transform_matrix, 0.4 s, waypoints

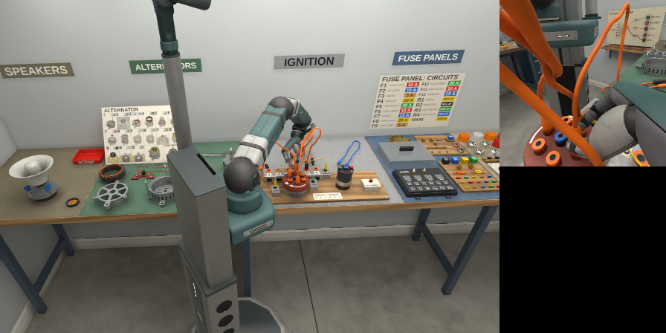R 446 214 994, -12 -69 -71, -99 15 2, 4, tips 15 33 124, 16 59 125, 7 45 62. Base. Camera -346 -784 1895, 40 71 -58, 87 -50 -2
matrix: -0.090 -0.989 -0.121 0.446 -0.707 0.149 -0.691 0.214 0.701 0.023 -0.713 0.994; gripper: 0.004; thumb: 0.015 0.033 0.124; index: 0.016 0.059 0.125; middle: 0.007 0.045 0.062
base: 0.000 0.000 0.000

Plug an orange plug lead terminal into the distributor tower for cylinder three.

matrix: -0.090 -0.989 -0.121 0.446 -0.708 0.149 -0.690 0.214 0.700 0.024 -0.713 0.989; gripper: 0.000; thumb: 0.016 0.047 0.120; index: 0.018 0.044 0.120
